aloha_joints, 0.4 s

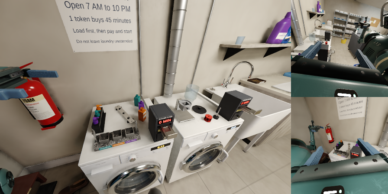R joints 11 55 62 142 -54 74 4, 250 -241 536, 59 80 -7, 81 -59 6, 110. L joints 30 43 36 110 -52 98 -24, 338 313 494, 24 -97 -7, -97 -24 -3, 110. Torso joints 498. Base. Head 5 32. Camera 119 7 596, 85 7 -52, 8 -100 0
[0.518, 0.753, 0.624, 1.922, -0.899, 1.711, -0.427, 1.00, 0.200, 0.968, 1.090, 2.486, -0.950, 1.296, 0.069, 1.00, 0.498, 0.000, 0.000, 0.000, 0.081, 0.550]

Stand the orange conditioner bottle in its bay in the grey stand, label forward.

[0.523, 0.754, 0.612, 1.917, -0.905, 1.707, -0.431, 1.00, 0.197, 0.968, 1.078, 2.481, -0.957, 1.293, 0.060, 1.00, 0.498, 0.020, 0.001, -0.057, 0.081, 0.550]
